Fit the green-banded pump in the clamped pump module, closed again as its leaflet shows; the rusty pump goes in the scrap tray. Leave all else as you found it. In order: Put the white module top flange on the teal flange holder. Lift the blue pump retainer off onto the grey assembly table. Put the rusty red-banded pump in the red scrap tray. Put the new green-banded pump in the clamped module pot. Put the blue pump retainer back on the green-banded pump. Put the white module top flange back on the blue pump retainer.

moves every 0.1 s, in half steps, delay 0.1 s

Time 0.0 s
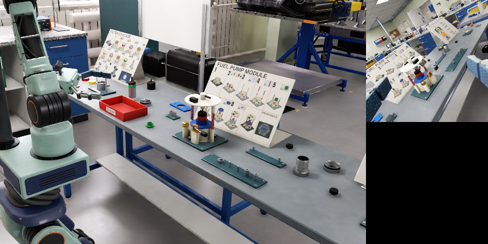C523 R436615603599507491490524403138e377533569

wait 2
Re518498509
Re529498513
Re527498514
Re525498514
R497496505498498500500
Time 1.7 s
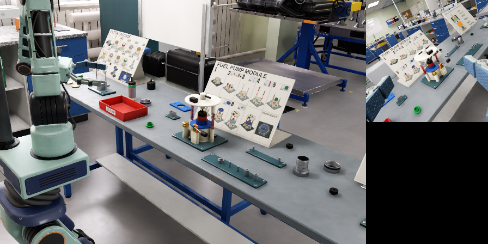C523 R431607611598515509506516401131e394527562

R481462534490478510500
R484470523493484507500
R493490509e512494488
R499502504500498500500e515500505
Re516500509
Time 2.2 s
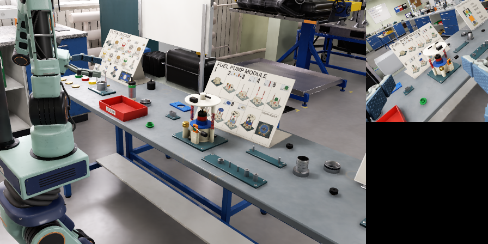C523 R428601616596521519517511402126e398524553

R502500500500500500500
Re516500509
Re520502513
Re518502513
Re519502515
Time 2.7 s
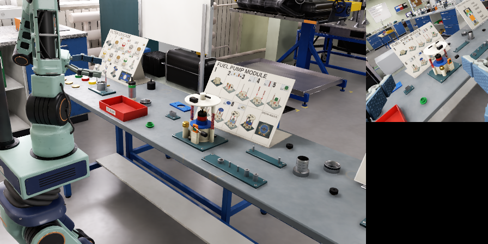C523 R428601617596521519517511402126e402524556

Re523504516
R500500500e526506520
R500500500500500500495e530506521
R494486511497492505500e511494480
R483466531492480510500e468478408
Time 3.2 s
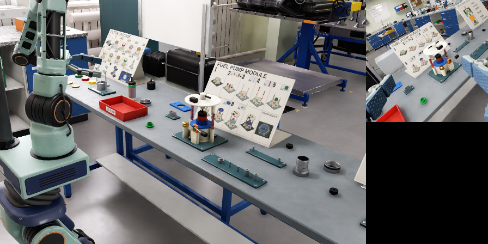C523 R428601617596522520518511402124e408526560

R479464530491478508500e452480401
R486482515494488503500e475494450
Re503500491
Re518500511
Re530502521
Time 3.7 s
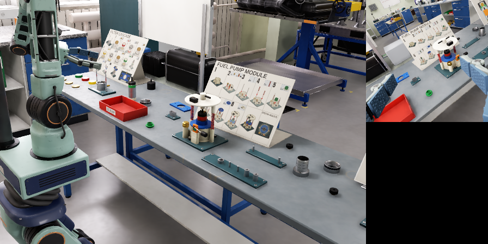C523 R425596622591528529528507404121e405523547

R498498502500496500495e536504520
R494488513496492503500e537502504
R489478518493488505500
R487476520493486507500
R488478522495484507496
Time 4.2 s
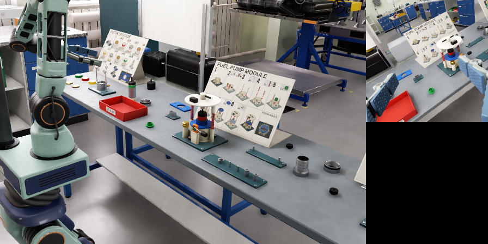C523 R423593625588532535535505407116e419524550

R481468532491478508500e563514503
R475456541488472510495e564516497
R473450545486470513500
R474450547486468515495
R473452545488470512500
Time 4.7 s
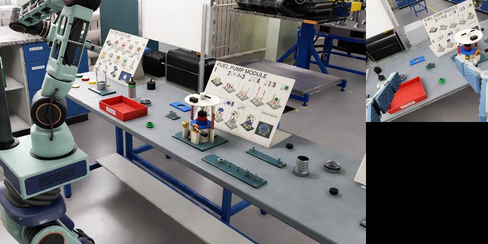C523 R418583633576544549554501416107e434529551

R475456541490472510500
R477468532491478508500
R486478523495484507500
R491486516497488505500
R494490511498492502497
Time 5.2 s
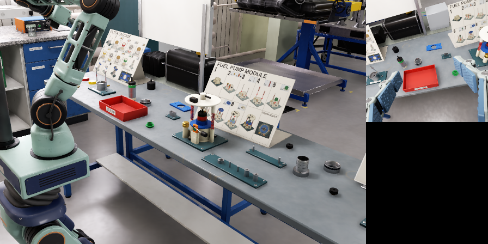C523 R412573643558556559571500430102e445534554

hold
hold
R500500500500500500500
hold
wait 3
R504504501498502500500
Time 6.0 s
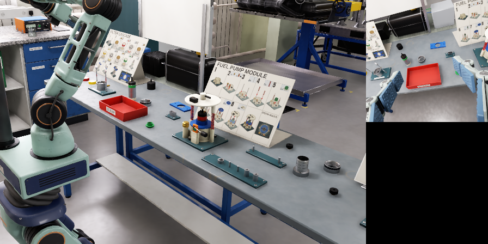C523 R411571645555557561574500433099e446535555

R509510503496504501500
R515518505494506501500
R523526506492508499500
R530534507490510500500e492496499
R536540506488512502500e490494500
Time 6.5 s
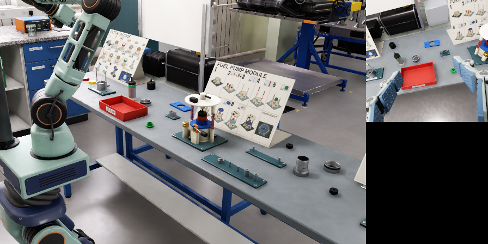C523 R416577646559561553569496428099e445534556

R545546504486516502500e488496502
R553550503484520503500e487496504
R561552500482522503500e487494504
R568552494483524505500e486494502
R577554487485528505500e486494500
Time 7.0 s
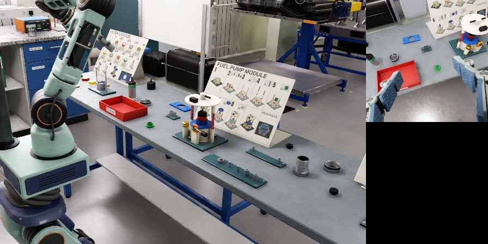C523 R432591646565569530554485417099e441533557

R582552482487530504500e486494500
R587548475487532506500e484492499
R592542470489534506500e483492497
R597536461491536506500e483492497
R600530454493538505500e481490495
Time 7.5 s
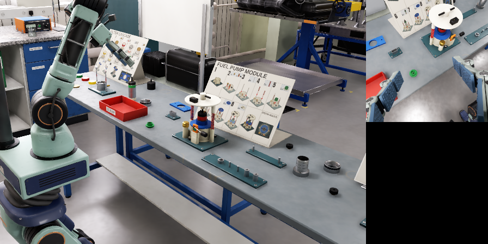C523 R454603640567574504530478407099e437531557

R601524448497540505500e481490493
R600516442501540504500e480490491
R597510439503538506500e482492491
R596504435505538505500e482492491
R592502433505534503500e484494493
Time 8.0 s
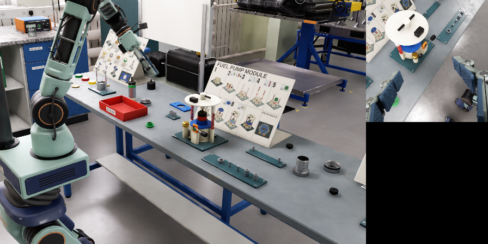C523 R484608622558578477491478403099e432528555

R586498434505530503500e486494492
R584496435507526503500e488494492
R580492435509524503500e490494492
R576488434511522502500e490496492
R570484435510520500500e490496492
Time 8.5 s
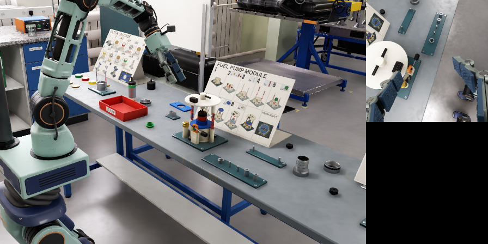C523 R507606605548582470468484407099e429527553

R564482436510518498500e490496492
R559480441510516496500e492496491
R553478442510516496500e492496491
R547480445510514496500e493496493
R540480450507512495500e493496493
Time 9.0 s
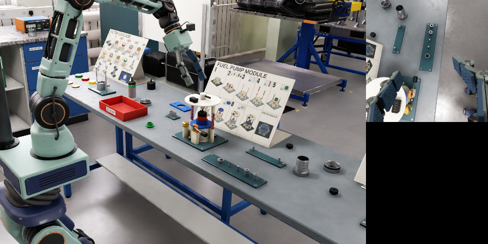C523 R521602589544584470454493411099e428526551

R533480458505510495500e495498493
R528482465505508495500e495498495
R523486470503506495500
R515490479504504497500
R508494488
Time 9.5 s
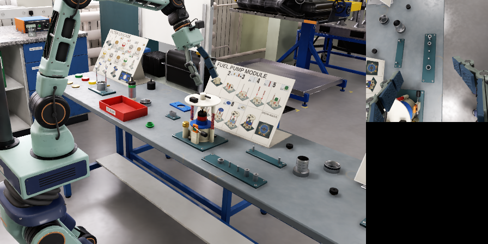C523 R529597579545584471447499415099e426526549

hold
hold
hold
B502501500
B511506500
B524515500
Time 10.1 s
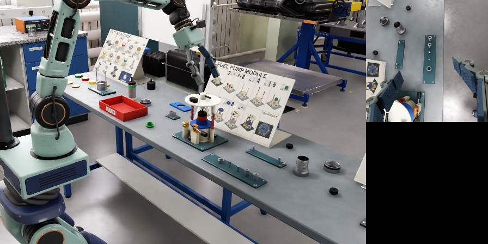C523 R530596580545584472447500415099e427526551

R503502504 B536522500
B544527500
B547528500
B544527499
B537523499
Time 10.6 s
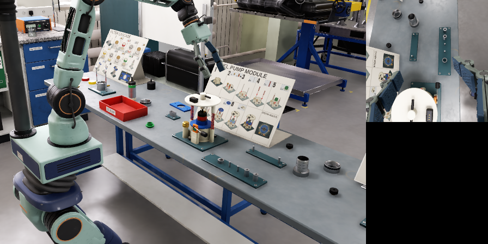C523 R539597606545584471447500415099e435526576

B525515500
B511507500
hold
hold
hold
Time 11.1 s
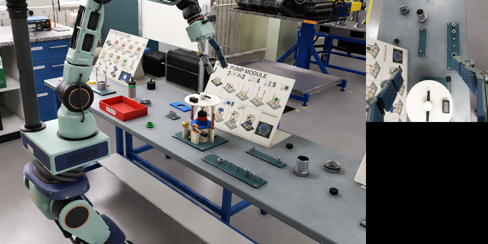C523 R541596613545584471447500415099e437526584

R500502502
hold
hold
hold
R490514512500500500492
R480528528500500500475
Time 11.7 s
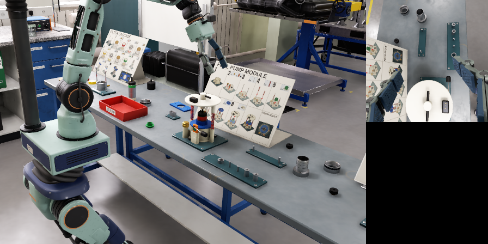C523 R540597613545584471447500415099e437526584

R467546546
R459558558500502500470
R456562560
R457560556500500500483
R465548545
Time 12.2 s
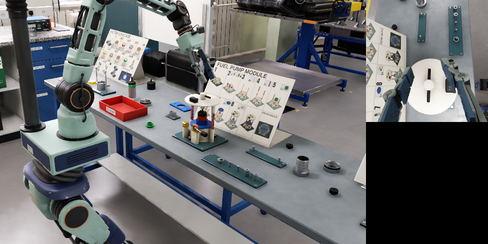C523 R530611627545584471446500416055e438527588

R475532533502500502496
R485520519
R492512510
R497506505500500500500
hold
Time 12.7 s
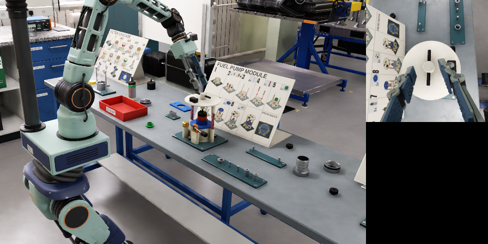C523 R525618633545584471446500416047e439528592

hold
R500498500
hold
hold
R506520497
R511540492
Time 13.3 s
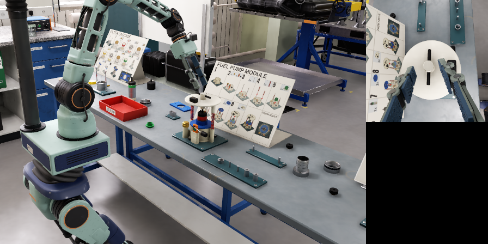C523 R525618633545584471446500416047e440528592

R512546490
R511542492
R507530495
R504520497
R502508498
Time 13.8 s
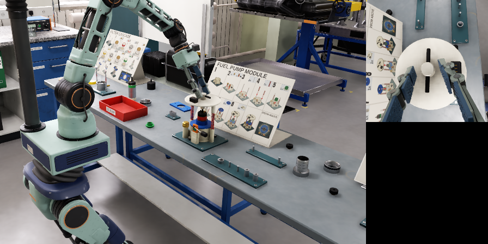C523 R528629631545584471446500416047e443530595

R500502500
hold
R500500500500500500460
R500500500500500500460
R500500500500500500460
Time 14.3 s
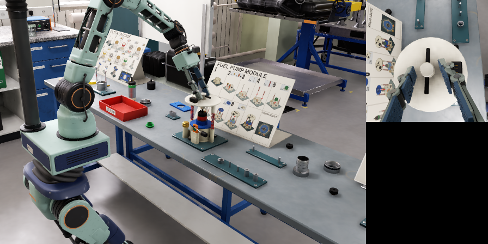C523 R528629631545584471446500416045e443530595

R500500500500500500460
hold
hold
R500496500
R500478500
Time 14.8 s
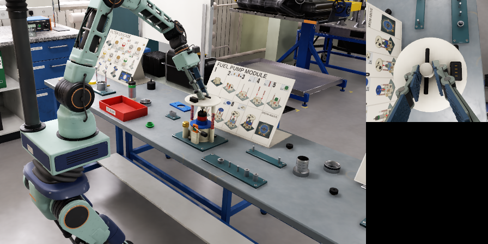C523 R528629631545584471446500416025e443530595

R500458500
R498448500
R500448500
R500462500
R500478500
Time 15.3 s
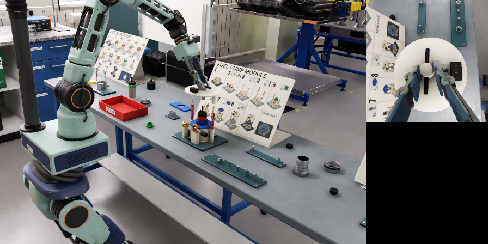C523 R528618631545585471446500416025e440528592

R500490500
hold
R500498500
hold
R502500498
R518500487
R538500473
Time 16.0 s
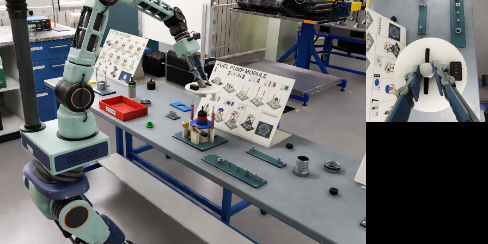C523 R528616631545584471446500416025e440528591

R562500459
R580498446
R587500438
R589500438502500498500
R587504440
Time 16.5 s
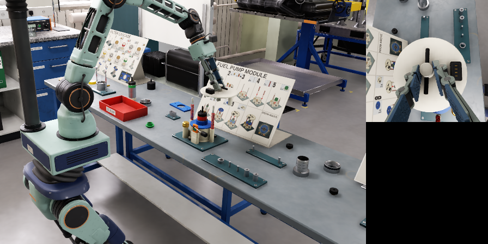C523 R548617617544585471446500416025e449531590

R585512441
R580534446
R571556453
R555576464499500496500
R540586473
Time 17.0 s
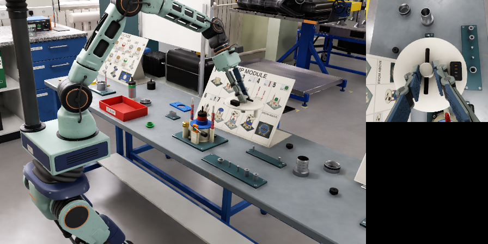C523 R570626603545585471445501416025e463539590

R526574483
R514554489
R507534495
R504520497
hold
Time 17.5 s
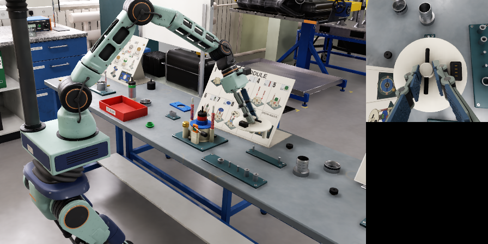C523 R575641599546584471445501416025e469543591

hold
hold
hold
R514502489
R534504476
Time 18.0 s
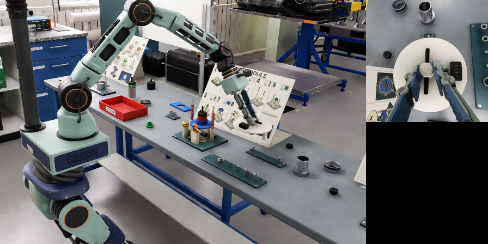C523 R577643598546584471445501416025e471544591

R551508465500500502500
R558512460
R547528467
R529542481
R513544494
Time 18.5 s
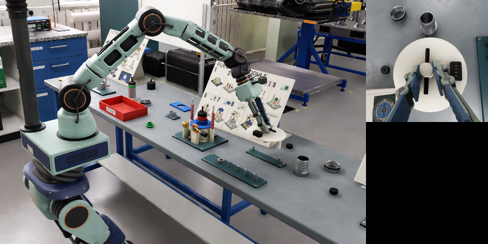C523 R589649589545585471445501416025e481553588

R504542499
R498538500
R498532500
R498526500
R498526500
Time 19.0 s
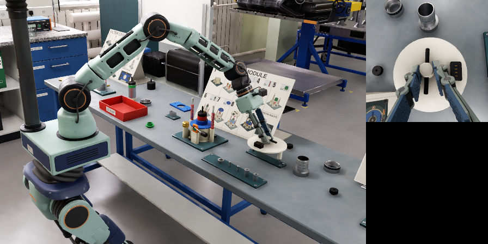C523 R589659589546584471446501416025e483557590

R498520500
R498514500
hold
R498502502
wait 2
R498502500500500502522
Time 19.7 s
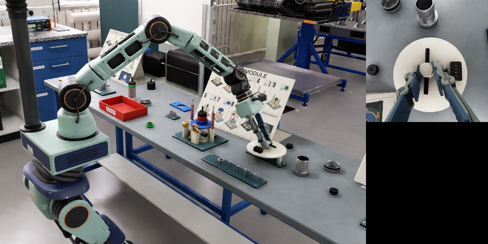C523 R589662589546584471446501416025e484558591

hold
R500500500
hold
hold
hold
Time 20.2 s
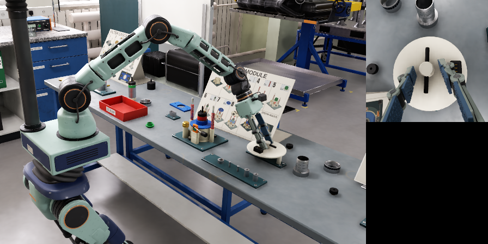C523 R589663589545585471446500416047e484558591

R500488500
R500466500
R493438505500500500503
R478416514
R466404524500500500506
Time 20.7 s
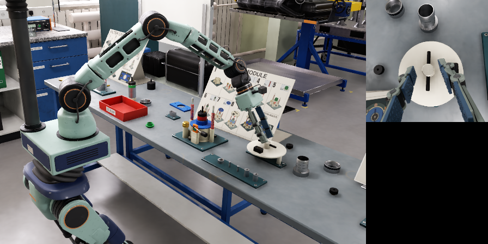C523 R588653590545584471446500416049e482555589

R460402529
R451410533500502500503
R438422543
R426442551500504502503
R418466557
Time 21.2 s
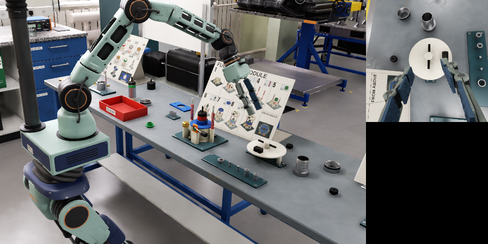C523 R572628601545584471445501417059e464539589

R413486560498504502503
R409498562498506502500
R410504564500506502500
R410508564501506504503
R411508562501506504505
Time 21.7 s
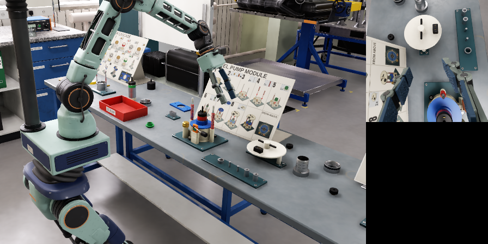C523 R550626617544585470442501419064e453533593

R413508560500506502500
R424514552
R444520540500502502500
R466520524
R480516514
